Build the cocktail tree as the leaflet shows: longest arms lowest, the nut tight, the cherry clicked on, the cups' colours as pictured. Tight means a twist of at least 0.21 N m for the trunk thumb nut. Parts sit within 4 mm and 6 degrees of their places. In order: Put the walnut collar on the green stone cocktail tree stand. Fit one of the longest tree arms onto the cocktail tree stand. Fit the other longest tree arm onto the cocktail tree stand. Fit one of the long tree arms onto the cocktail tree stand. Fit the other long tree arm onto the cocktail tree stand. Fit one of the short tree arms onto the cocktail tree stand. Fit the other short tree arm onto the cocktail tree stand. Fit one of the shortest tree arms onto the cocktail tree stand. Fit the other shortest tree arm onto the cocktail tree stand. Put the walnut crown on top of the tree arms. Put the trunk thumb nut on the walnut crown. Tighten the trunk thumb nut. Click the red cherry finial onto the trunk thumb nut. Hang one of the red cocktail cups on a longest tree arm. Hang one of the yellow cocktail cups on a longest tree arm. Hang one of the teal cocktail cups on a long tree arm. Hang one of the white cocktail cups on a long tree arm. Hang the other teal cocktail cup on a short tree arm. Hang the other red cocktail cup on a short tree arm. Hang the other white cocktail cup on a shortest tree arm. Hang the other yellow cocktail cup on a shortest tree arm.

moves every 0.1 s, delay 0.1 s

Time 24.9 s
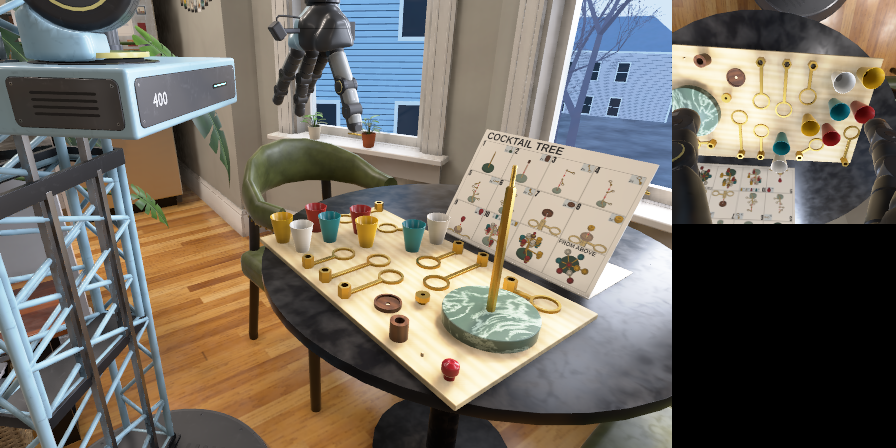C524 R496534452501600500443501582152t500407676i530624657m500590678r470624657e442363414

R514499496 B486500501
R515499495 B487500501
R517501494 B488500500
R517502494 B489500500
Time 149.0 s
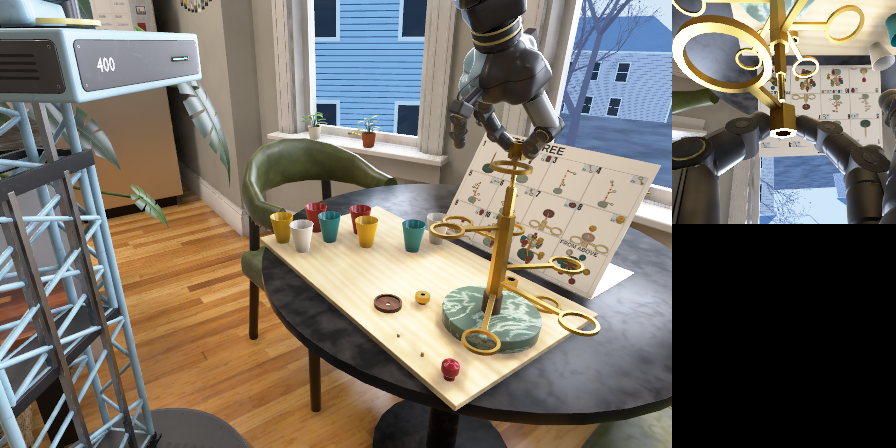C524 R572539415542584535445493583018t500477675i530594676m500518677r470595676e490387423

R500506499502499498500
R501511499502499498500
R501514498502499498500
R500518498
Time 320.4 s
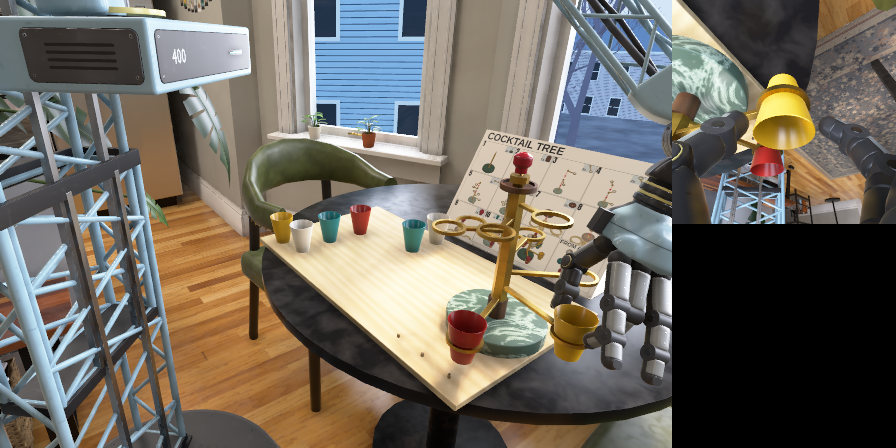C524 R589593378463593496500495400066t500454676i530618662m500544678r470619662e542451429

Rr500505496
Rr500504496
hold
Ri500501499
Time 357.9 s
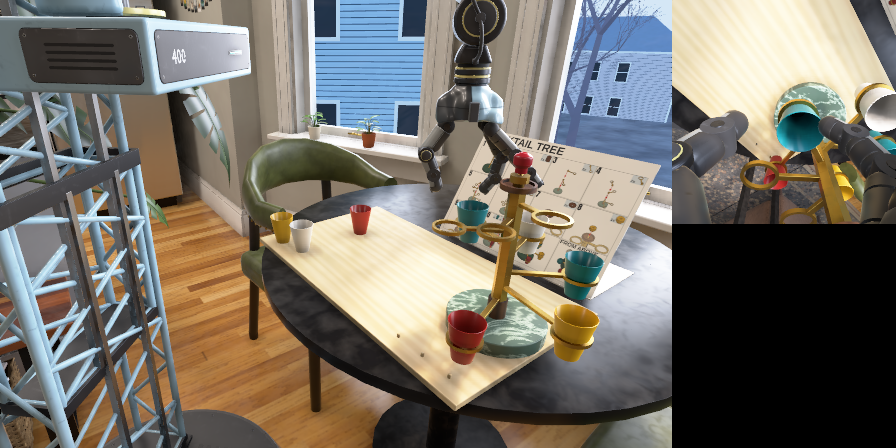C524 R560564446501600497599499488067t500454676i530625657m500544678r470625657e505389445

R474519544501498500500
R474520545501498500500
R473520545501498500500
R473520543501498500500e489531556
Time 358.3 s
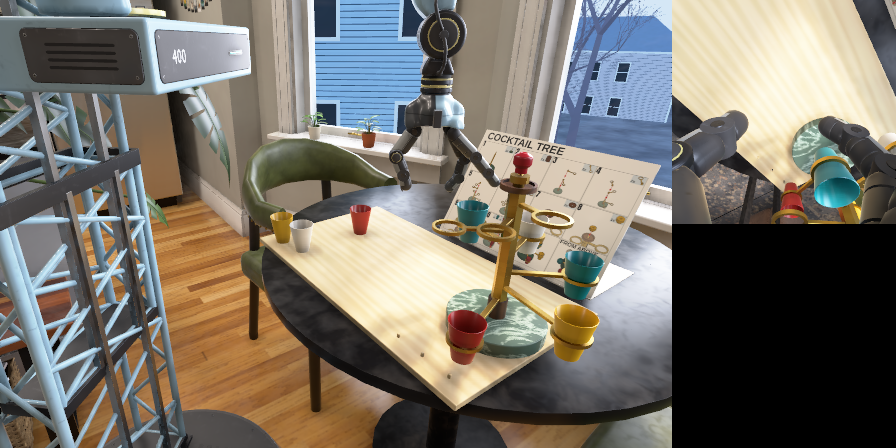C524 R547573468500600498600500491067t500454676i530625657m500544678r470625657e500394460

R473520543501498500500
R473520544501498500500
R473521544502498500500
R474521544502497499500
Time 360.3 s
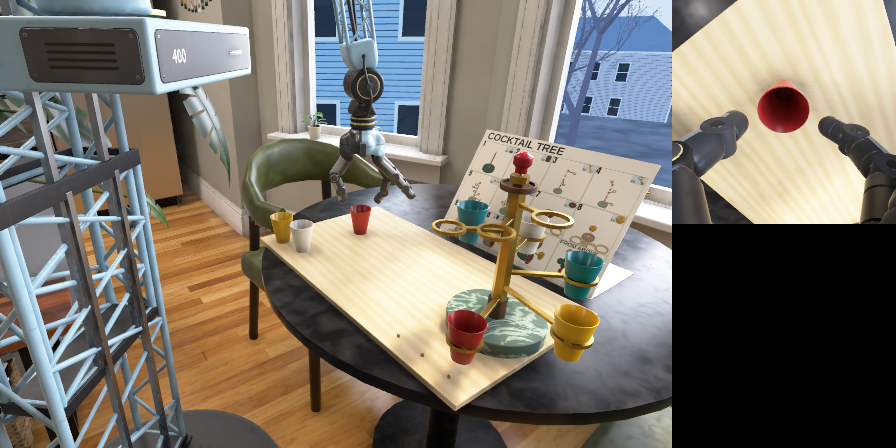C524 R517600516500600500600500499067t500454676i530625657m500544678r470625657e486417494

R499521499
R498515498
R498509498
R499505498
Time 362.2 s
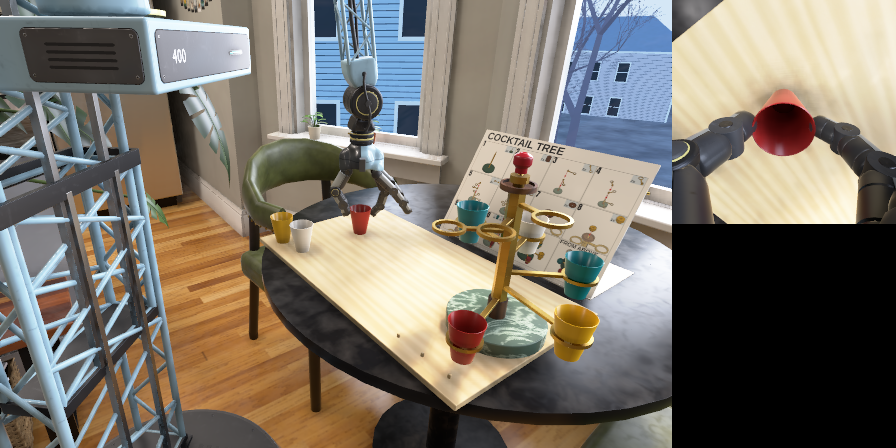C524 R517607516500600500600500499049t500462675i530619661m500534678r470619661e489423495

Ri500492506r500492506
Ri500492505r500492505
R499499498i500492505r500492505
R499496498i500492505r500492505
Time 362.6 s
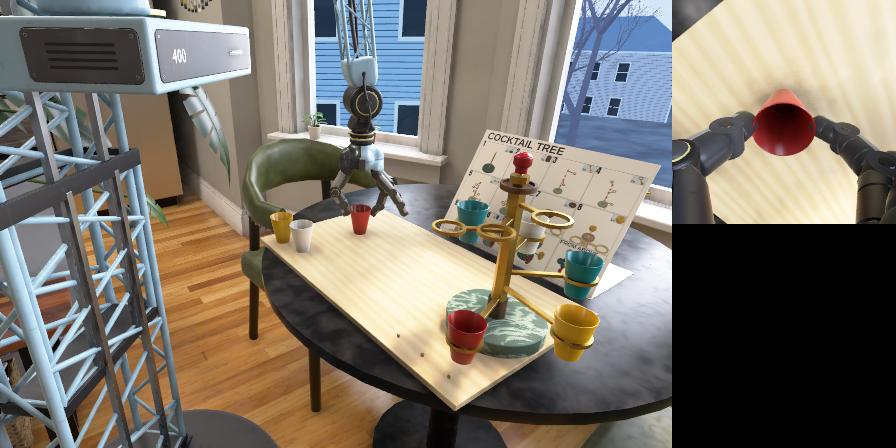C524 R517607516500600500600500499049t500462675i530610668m500534678r470610668e489423495

R499489496i500492505r500492505
R500479492500499500500i500492505r500492505
R503471483500497500500i500491504r500491504
R506469471500494500500
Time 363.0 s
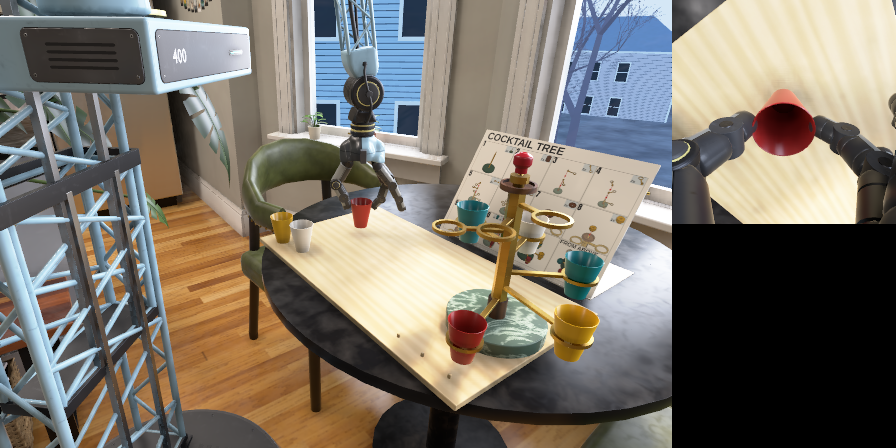C524 R518600514500600500600500501049t500462675i530600674m500534678r470600674e488418494

R509471459500492500500
R511473452500491501500
R512475449500490501500
R512475448500489501500
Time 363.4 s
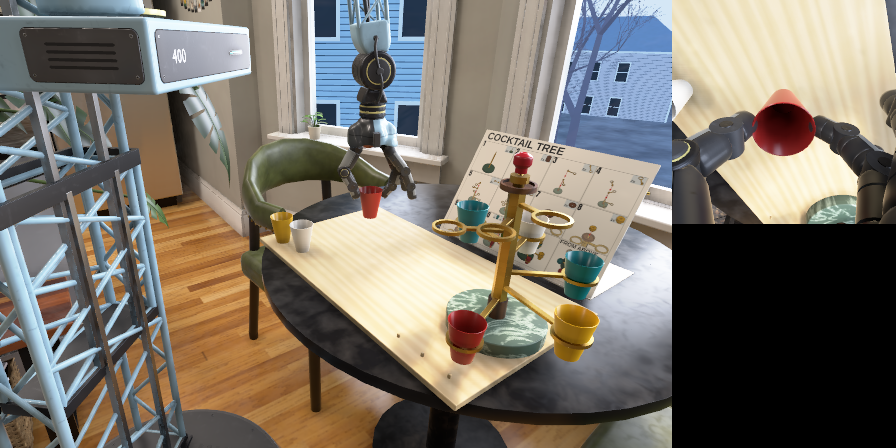C524 R524585494501600500599499516049t500462675i530595676m500534678r470595676e495402475

R512475448500489501500e509490479
R513474448500489501500e506490480
R513474449500490501500e505490480
R512474449500490500500e503490481
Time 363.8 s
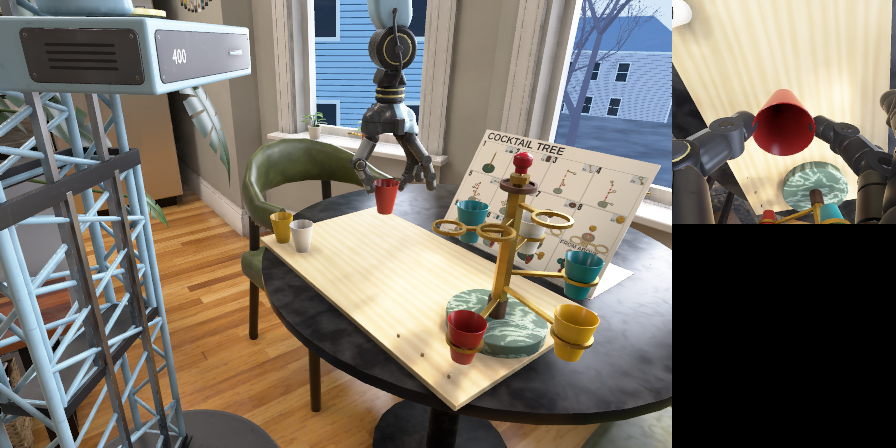C524 R530575476500600500595499530049t500462675i530595676m500534678r470595676e499393461

R512474448500489500500e501490482
R512474448500489501500
R513475449500489501500
R513476448500490501500
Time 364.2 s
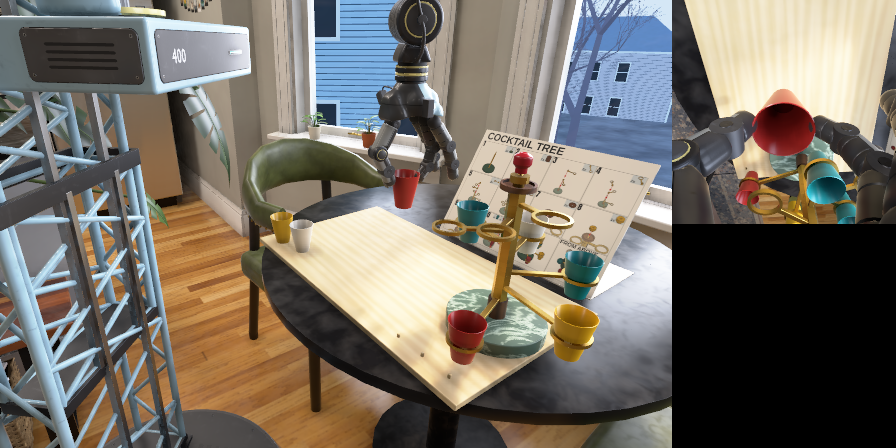C524 R537563454500600501589499546049t500462675i530595676m500534678r470595676e501383441

R513478447500490500500
R513481446500490500500
R513488447500490500500
R513495448500489500500
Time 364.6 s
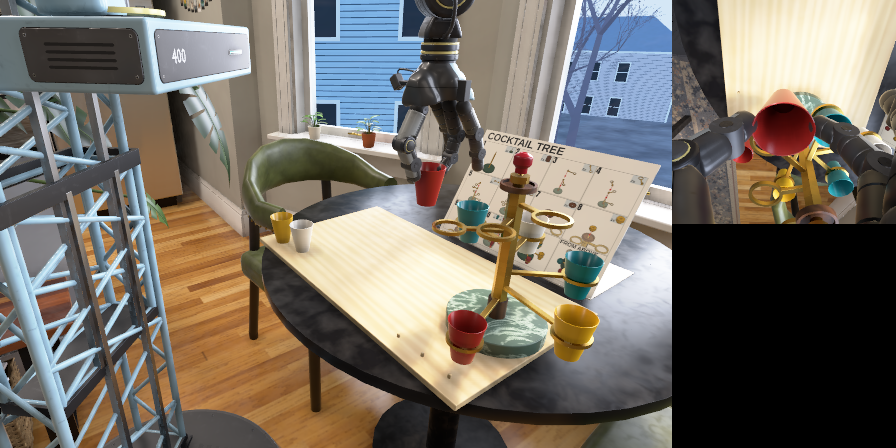C524 R544554433500600501581499559049t500462675i530595676m500534678r470595676e499375422

R511501456500490500500
R508504468500493500500
R503504482500496500500
R500502492500498500500
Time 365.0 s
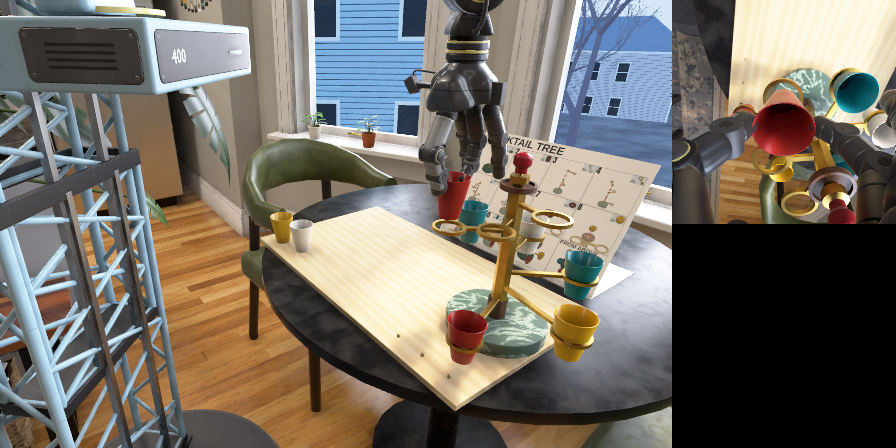C524 R550554417500600501572499569049t500462675i530595676m500534678r470595676e502376408

hold
hold
hold
R499503499
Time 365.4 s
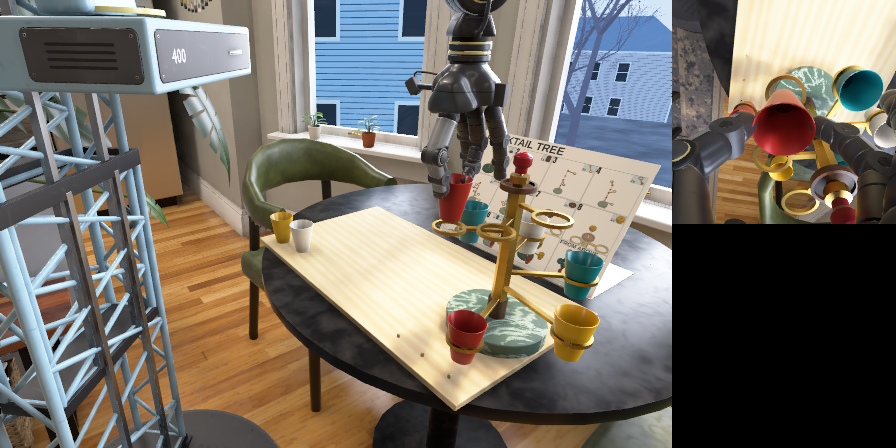C524 R550554416500600500572499570049t500462675i530595676m500534678r470595676e502376406

R499507499500500500500
R500513500
R500517500
R499520499
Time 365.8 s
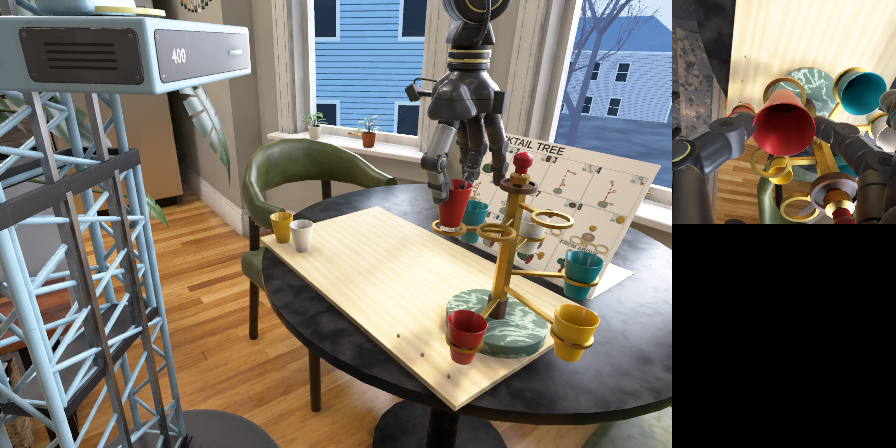C524 R550557416500600500572500570049t500462675i530595676m500534678r470595676e505378407

R498521499
R498520498
R499516498
R498511498
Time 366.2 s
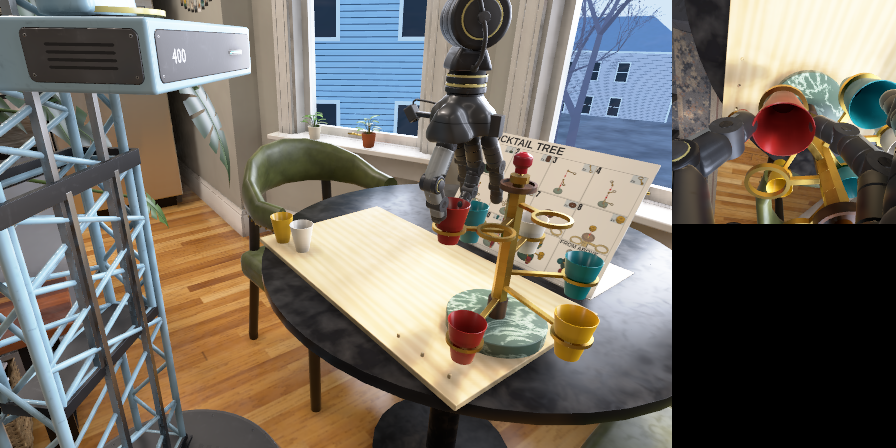C524 R550566417500600500572500570049t500462675i530595676m500534678r470595676e512385407

R499506498
R499503498
hold
hold
Rt500505499m500492498
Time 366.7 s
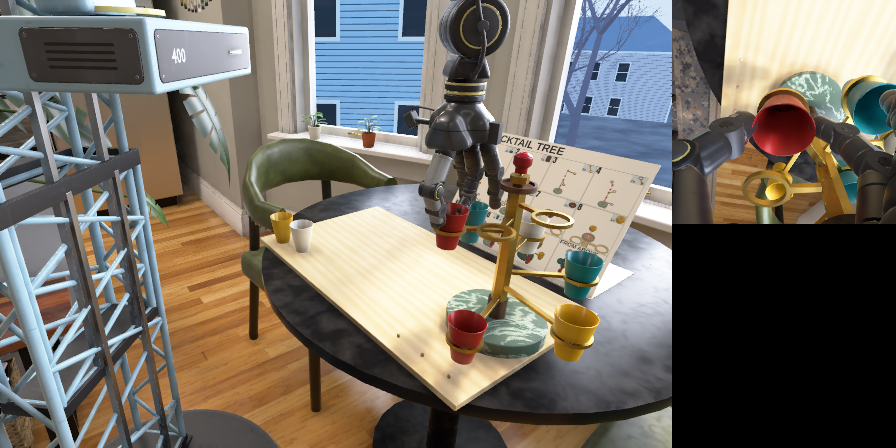C524 R550567417500600500572500570049t500462675i530595676m500534678r470595676e513386407

Rt500500501m500500501
Rt500499500m500501500
Rt500499500
Rm500501499
Rt500499500i500502499m500502500r500502499
Rt500495500i500504498m500506500r500504498
Rt500491500i500516492m500508500r500516492
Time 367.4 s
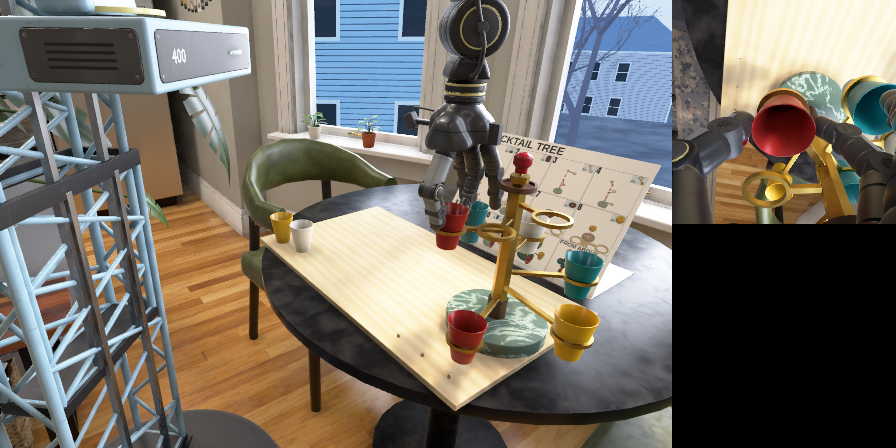C524 R550568417500600500572500570053t500460676i530596675m500537678r470596675e513386407

Rt500493500i500520489r500520489
Rt500496500i500516490r500516490
Rt500499500i500514489r500514489
Ri500510492r500510492
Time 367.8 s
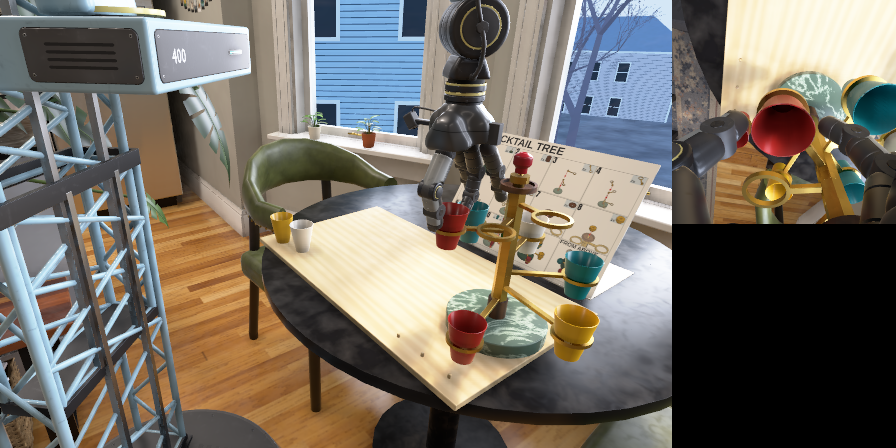C524 R550568417500600500572500570067t500454676i530615665m500544678r470615665e513386407

Ri500508494r500508494
Ri500504497r500504497
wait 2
R499496498i500501499r500501499
R498490499
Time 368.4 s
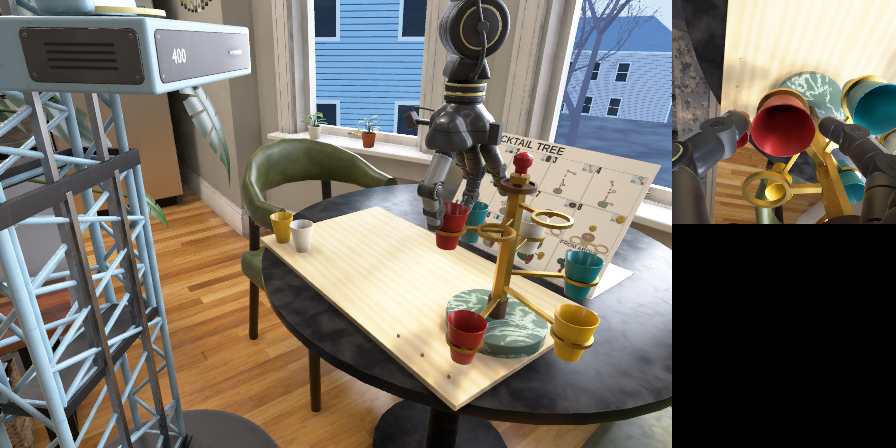C524 R550568417500600500572500570067t500454676i530624658m500544678r470624658e513386407

R495483502
R490480507
R481489518
R473502528
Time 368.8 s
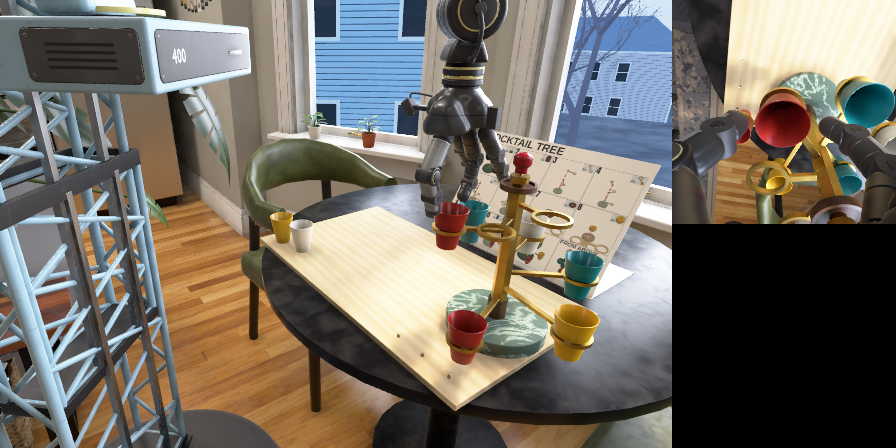C524 R547560419501600500572499570067t500454676i530625657m500544678r470625657e506380410

R466514536500499501500
R463519540
R462521541
R462522541
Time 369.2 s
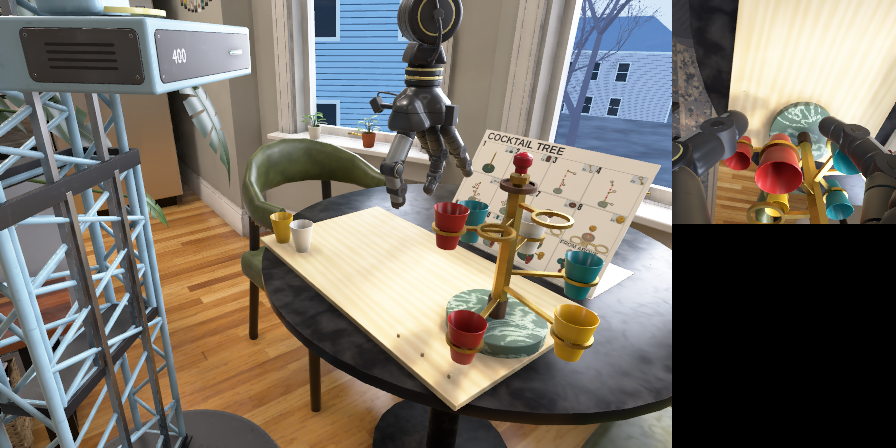C524 R535565433500600500571500570067t500454676i530625657m500544678r470625657e506381421

R462522541500499500500
R461522540
R461521540
R462521540501499500500
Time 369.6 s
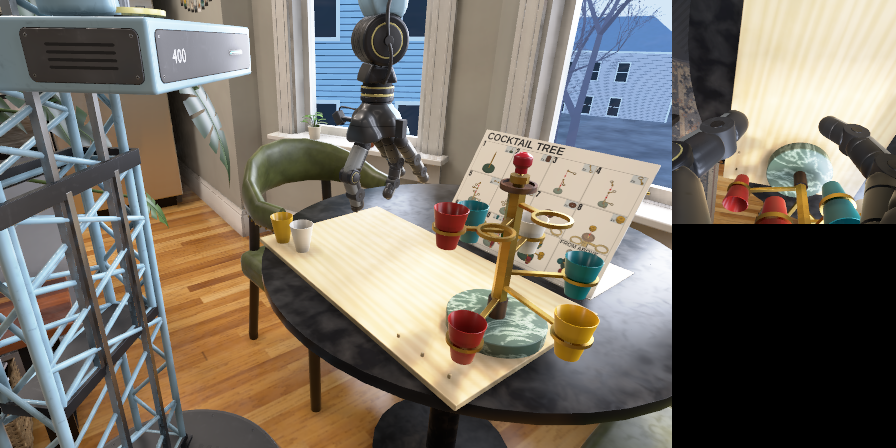C524 R516575453500600500570500571067t500454676i530625657m500544678r470625657e506390445

R462522541
R462522541
R462522541500499499500
R462521540
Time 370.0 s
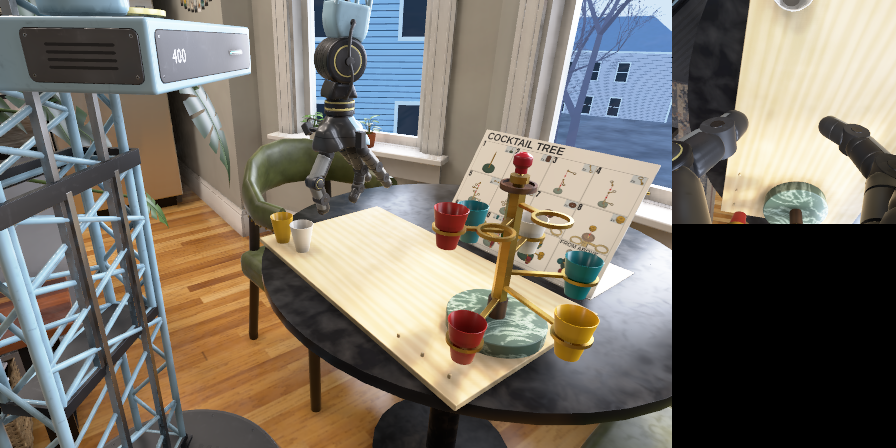C524 R499584471500600500570500571067t500454676i530625657m500544678r470625657e501399466

R463521539e475526556
R466519536501499500500e475524549
R475515527
R482510516
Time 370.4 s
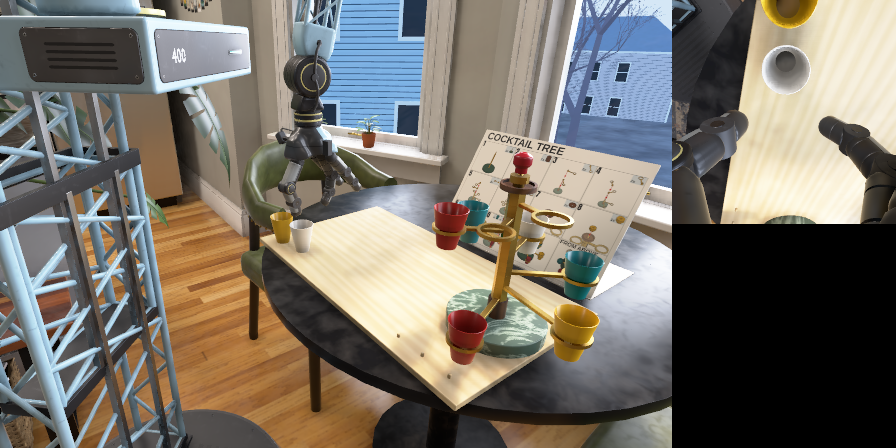C524 R485591486500600500569500572067t500454676i530625657m500544678r470625657e495406479

R491506506
R497503500
hold
hold
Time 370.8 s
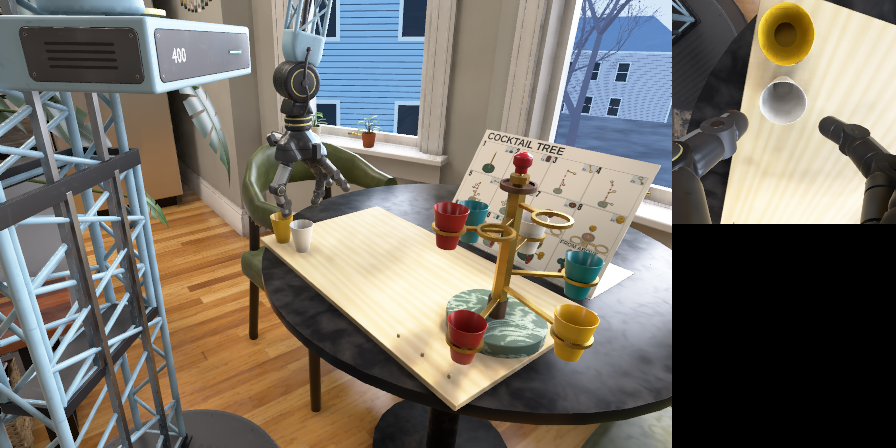C524 R481593491500600501569499573067t500454676i530625657m500544678r470625657e491408484

R498507497
R498513497
R497520498
R497525499
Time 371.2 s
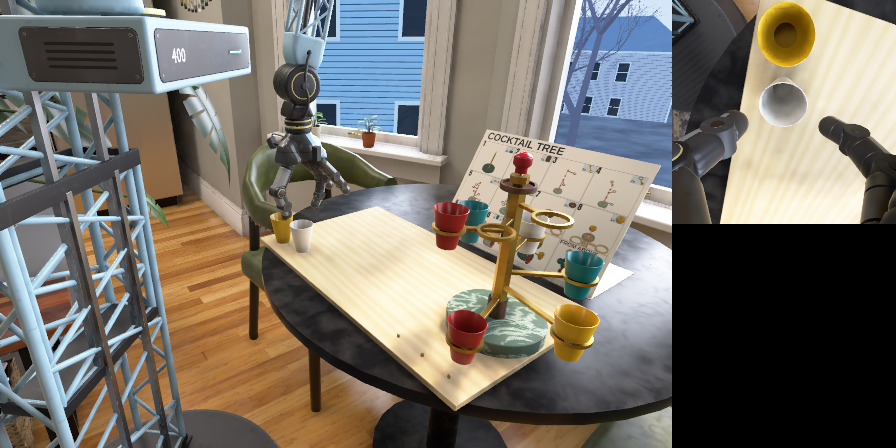C524 R481595490500600501569499573067t500454676i530625657m500544678r470625657e493410485

R497525498
R498522498500500500500
R498516498
R499510498
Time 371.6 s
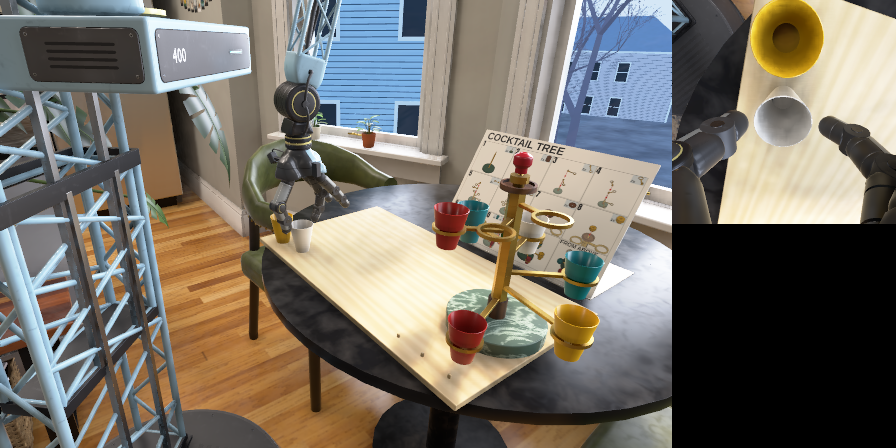C524 R480605491500600500569500573067t500454676i530625657m500544678r470625657e497421488

R499505497
hold
hold
hold
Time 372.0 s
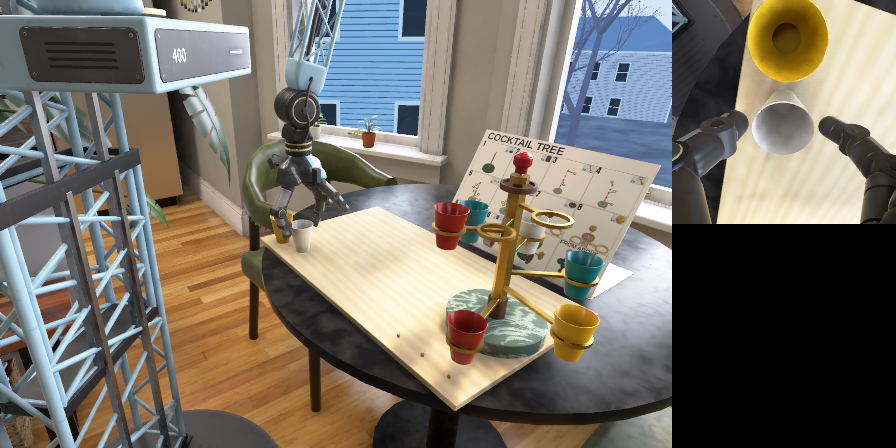C524 R480607491500600500569500573067t500454676i530625657m500544678r470625657e498423489

Rt500503500m500497500
Rt500507500m500493500
Rt500510500m500490500
R498502498t500502500m500498500
Rt500505499i500497503m500493499r500497503
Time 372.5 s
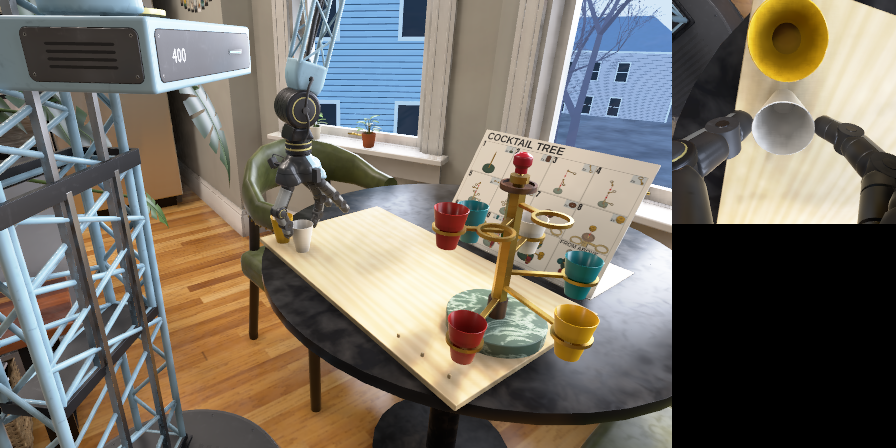C524 R480607491500600501569500573054t500460676i530625657m500537678r470625657e498423488

Rt500501500i500499500m500498500r500499500
Rt500501500m500496500
Rt500503500m500496500
Rt500507499i500499501m500490498r500499501
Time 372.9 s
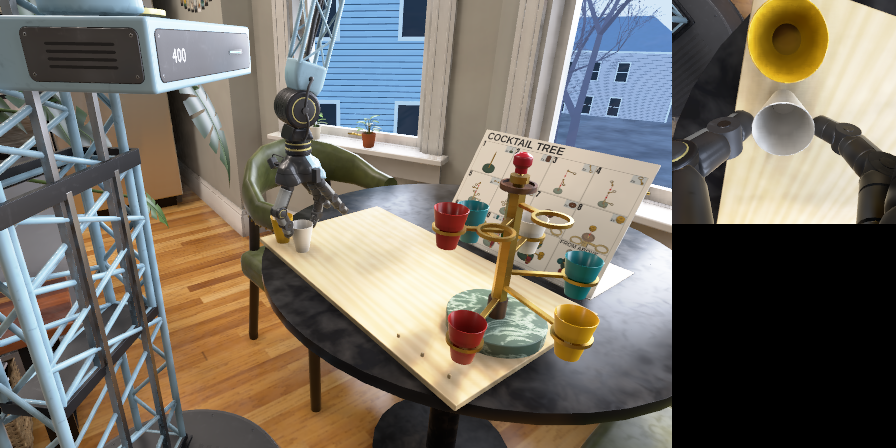C524 R480607491500600501569500573052t500460676i530620661m500535678r470620661e498423489

Rt500510498i500496503m500486497r500496503
Rt500510498i500494505r500494505
Rt500511498i500493505m500485497r500493505
Ri500495503r500495503
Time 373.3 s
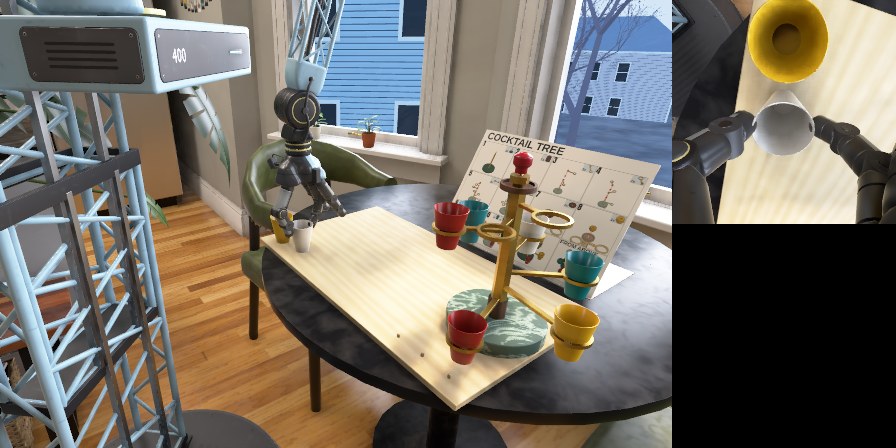C524 R480607491500600501569500573049t500462676i530613667m500534678r470613667e498423489

Ri500496502r500496502
R499500497i500494503m500485496r500494503
R499497497i500492505r500492505
R500489496i500492505r500492505
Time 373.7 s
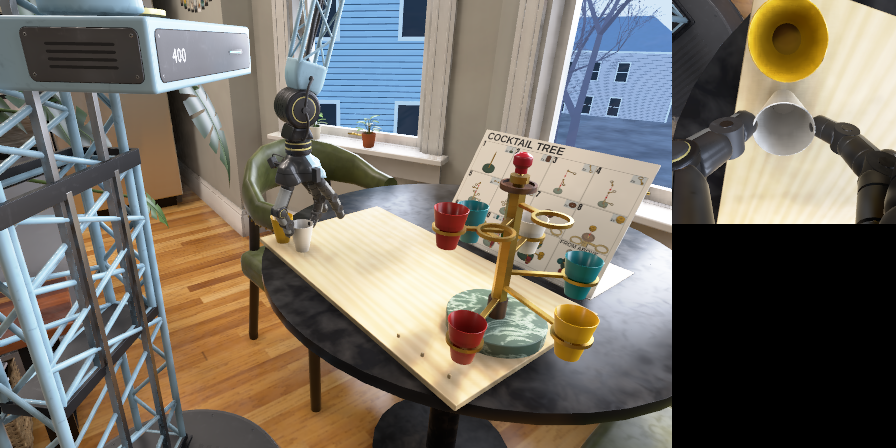C524 R480606491500600501569500573049t500462676i530607670m500535678r470607670e498423488

R502479494500499500500i500492504r500492504
R508471487500496500500i500496502r500496502
R515467477500493500500
R522467469500490500500i500497501r500497501
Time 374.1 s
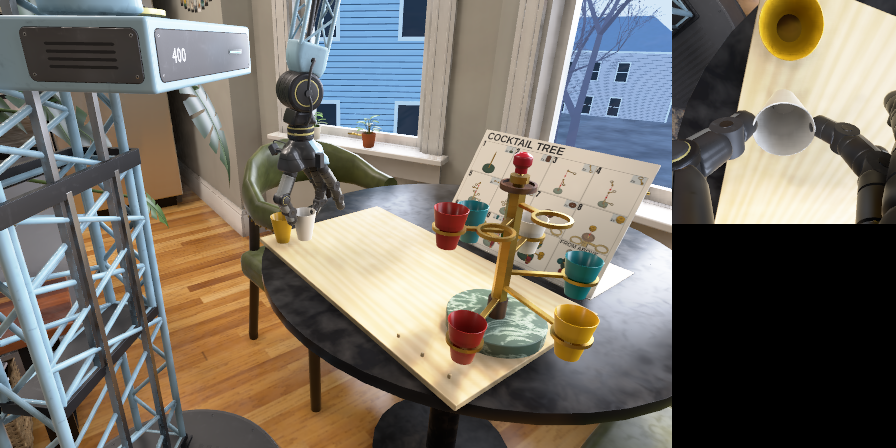C524 R484594486500600501564499577049t500462676i530599675m500535678r470599675e496409481

R527469463499488500500
R529471461499487500500
R530471461500487500500
R531471460500487500500
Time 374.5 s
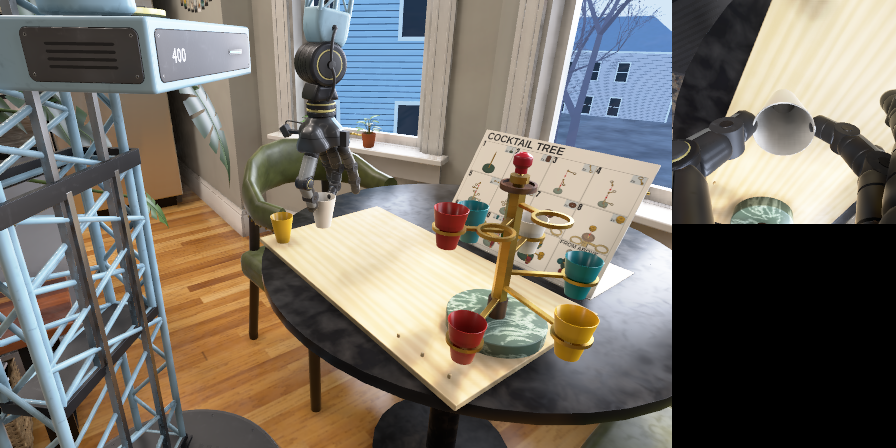C524 R496582473500600501551499586049t500462676i530595676m500535678r470595676e498398468

R531472460499487500500
R531472460499487500500
R531472461500487500500
R531472459500487500500
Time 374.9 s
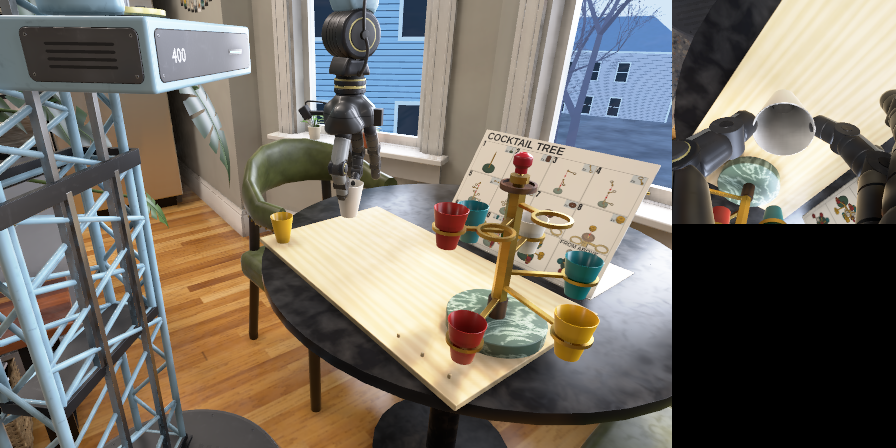C524 R512567456500600501530499595049t500462676i530595676m500535678r470595676e499382442

R531473458500487500500
R530474459500488500500
R529475460499488500500
R529475459499488500500e496494480
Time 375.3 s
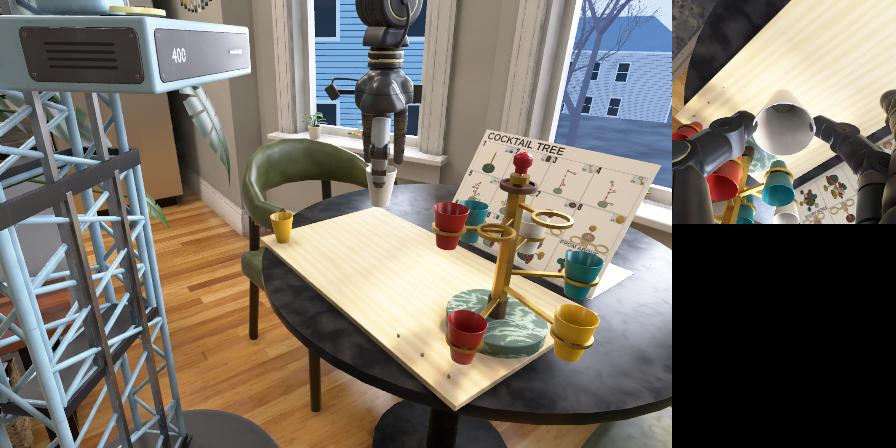C524 R526555439500600500511500599049t500462676i530595676m500535678r470595676e496373420

R529476458500488500500e497496482
R530479456501487500500e501500480
R532484455500486500500e508505480
R533490454500485500500e515511480
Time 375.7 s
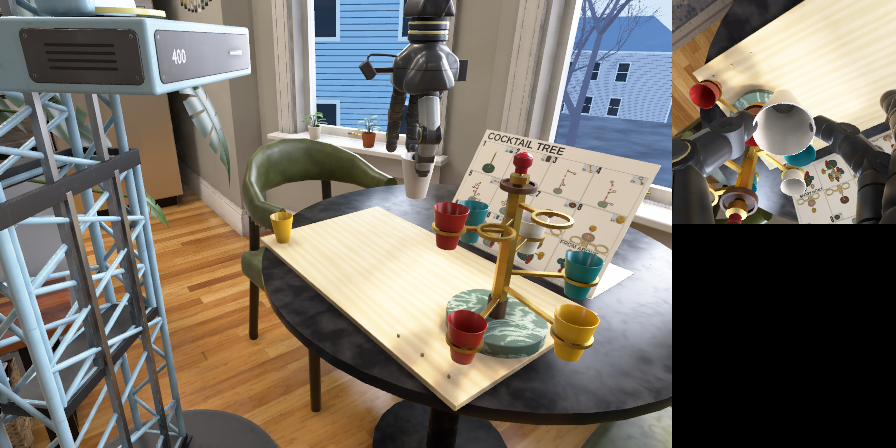C524 R538546424500600501494499600049t500462676i530595676m500535678r470595676e493369407

R534497454500484500500
R535503456500483499500
R535506458500483499500
R529507465500485500500
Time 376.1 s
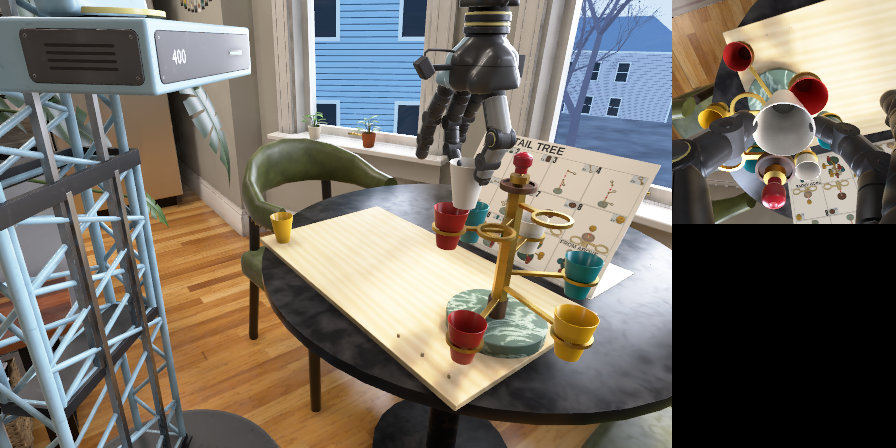C524 R554545406500600500469500595049t500462676i530595676m500535678r470595676e496371391

R520506475500489500500
R511505485500493499500
R504502493
hold
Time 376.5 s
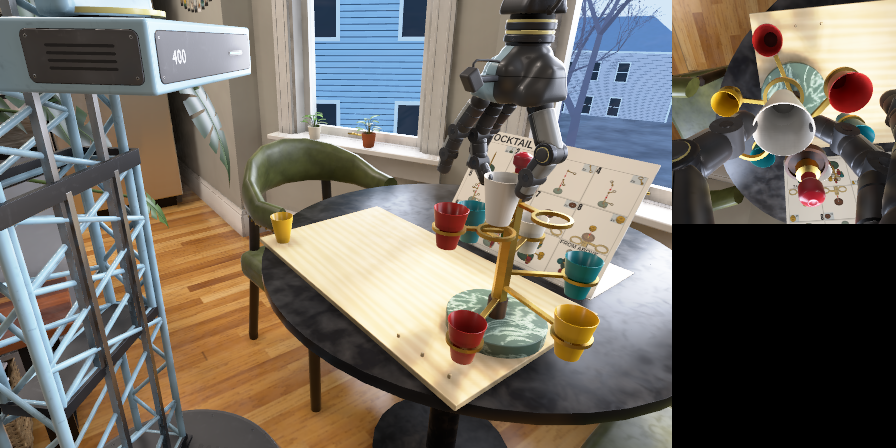C524 R562547397499600500456500590049t500462676i530595676m500535678r470595676e501377381

R499500498
R498501498
R498502498
R498504499
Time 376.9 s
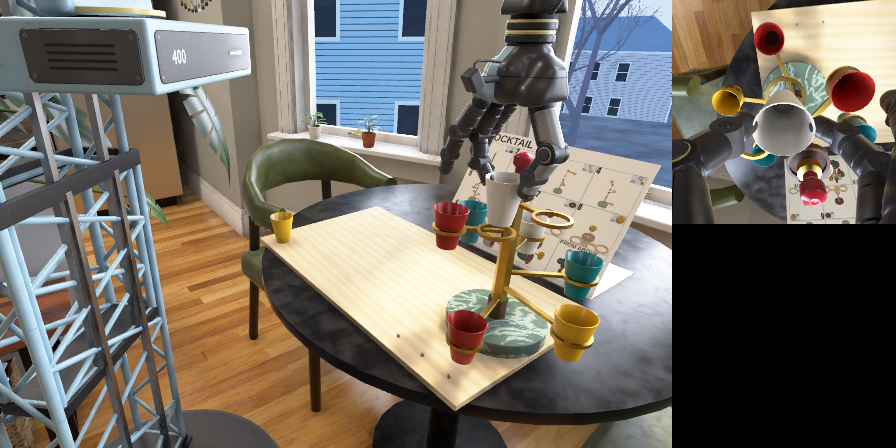C524 R563548397500600500456500590049t500462676i530595676m500535678r470595676e501377381

R498508499
R498514499
R499519499
R499521499
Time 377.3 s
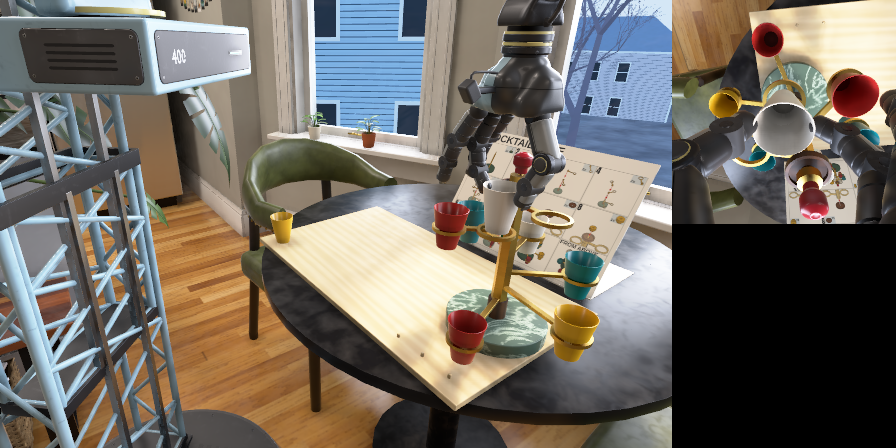C524 R562552398500600500456500590049t500462676i530595676m500535678r470595676e503379381

R499520499
R498517498
R498513498
R499509498
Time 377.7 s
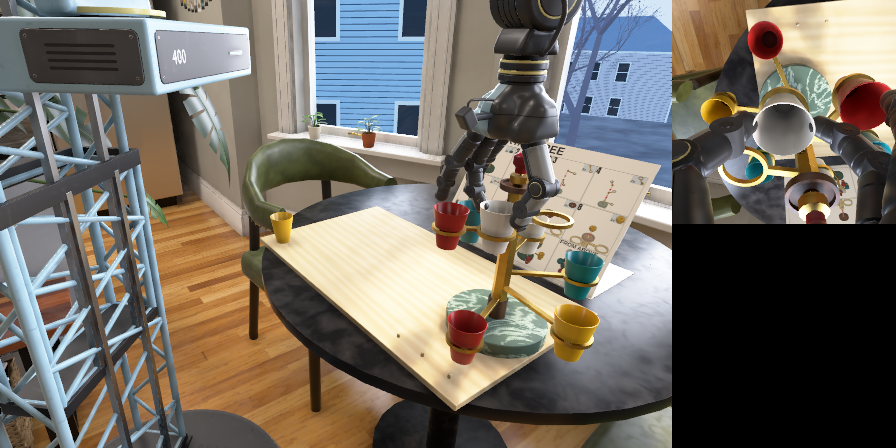C524 R562560398500600500456500590049t500462676i530595676m500535678r470595676e509384381

R499504499
hold
hold
R499502498t500508498i500499500m500488497r500499500
Rt500503499i500499500m500495499r500499500
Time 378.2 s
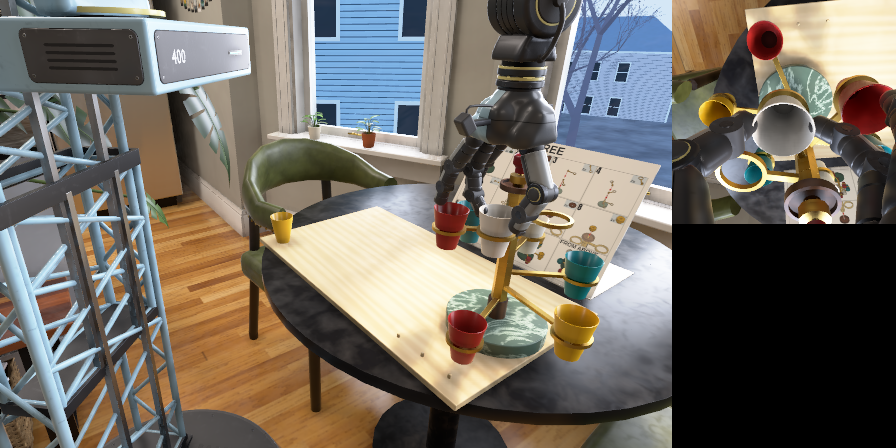C524 R562561398500600500456500590049t500462676i530594676m500535678r470594676e510385382

Rt500499500i500501500m500500501r500501500
Ri500501500m500501500r500501500
Rt500499500
Rt500499500m500501499
Rt500497500m500502500
Rt500493500i500508496m500507500r500508496
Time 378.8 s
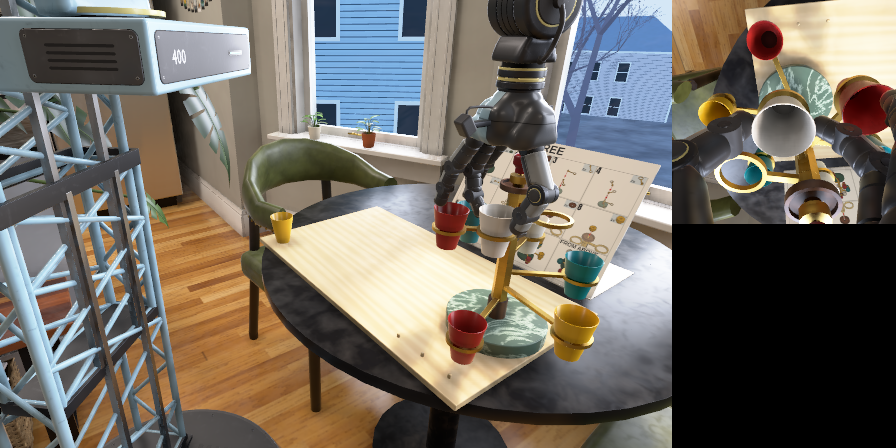C524 R562561398500600500456500590053t500460676i530596676m500537678r470596676e510386382

Rt500493500i500517491m500507500r500517491
Rt500495500i500519489m500506500r500519489
Ri500516489r500516489
R499501498i500511491r500511491
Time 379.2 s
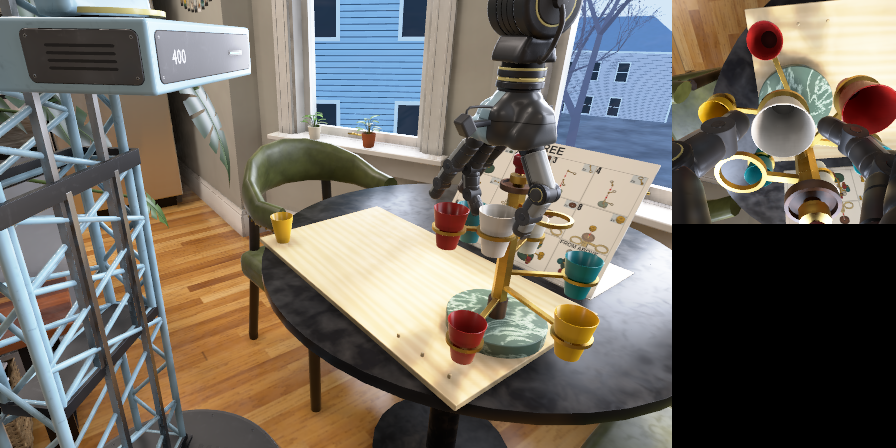C524 R562561398500600500456500590066t500454676i530614666m500543678r470614666e510386382

Ri500510492r500510492
Ri500507494r500507494
hold
Ri500501499r500501499
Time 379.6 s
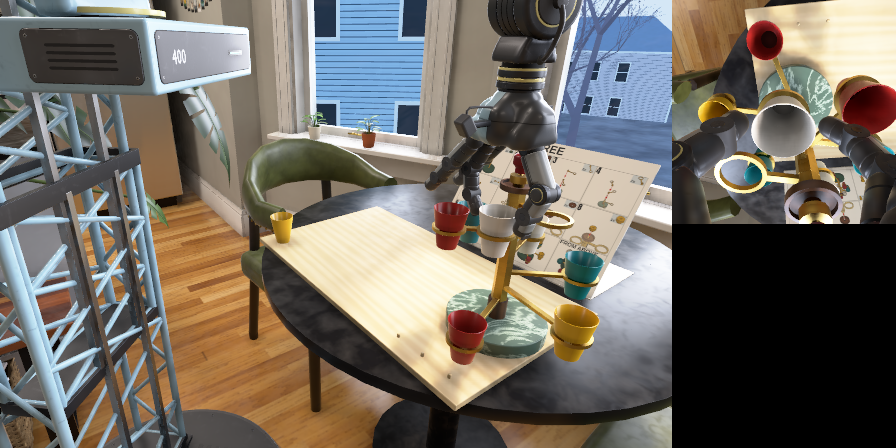C524 R562561398500600500456500590066t500454676i530622659m500544678r470622659e510386382

Ri500504496r500504496
Ri500505496r500505496
R499497498
R499491499
